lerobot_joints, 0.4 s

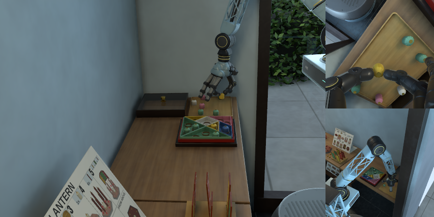R joints 44 39 10 123 -6 16 -60, 511 -300 876, 8 4 -100, 87 48 9, 18, tips 0 -24 158, 30 107 170, 0 17 160, -30 107 170. Torso joints 570. Base. Camera 762 1536 1551, 3 -93 -37, -100 0 -6
{"j1.pos": 44.2, "j2.pos": 38.8, "j3.pos": 9.7, "j4.pos": 123.4, "j5.pos": -5.8, "j6.pos": 15.8, "j7.pos": -60.0, "grip.pos": 12, "thumb_x.pos": 0.0, "thumb_y.pos": -24.2, "thumb_z.pos": 158.0, "index_x.pos": 30.3, "index_y.pos": 106.7, "index_z.pos": 169.9, "middle_x.pos": 0.0, "middle_y.pos": 17.5, "middle_z.pos": 160.2, "ring_x.pos": -30.3, "ring_y.pos": 106.5, "ring_z.pos": 170.0, "t1.pos": 570.4, "forward.pos": 0.0, "left.pos": 0.0, "turn_left.pos": 0.0}

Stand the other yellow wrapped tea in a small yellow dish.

{"j1.pos": 30.4, "j2.pos": 38.7, "j3.pos": 6.6, "j4.pos": 121.9, "j5.pos": -1.4, "j6.pos": 16.1, "j7.pos": -47.4, "grip.pos": 2, "thumb_x.pos": 0.0, "thumb_y.pos": -21.4, "thumb_z.pos": 156.9, "index_x.pos": 30.3, "index_y.pos": 106.6, "index_z.pos": 170.0, "middle_x.pos": 0.0, "middle_y.pos": 14.1, "middle_z.pos": 158.1, "ring_x.pos": -30.3, "ring_y.pos": 105.7, "ring_z.pos": 170.4, "t1.pos": 570.3, "forward.pos": 0.1, "left.pos": 0.0, "turn_left.pos": 0.0}
